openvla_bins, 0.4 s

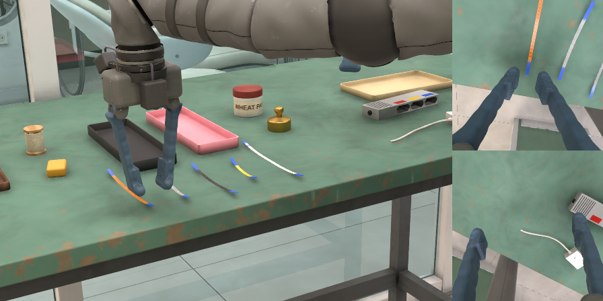R 228 -164 1306, 4 94 33, 34 -32 89, 124. L -106 42 1054, 4 94 33, 87 -20 46, 25. Camera 429, -4 -94 -33

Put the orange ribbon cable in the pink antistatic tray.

128 128 128 128 128 128 255 128 130 129 128 128 128 52
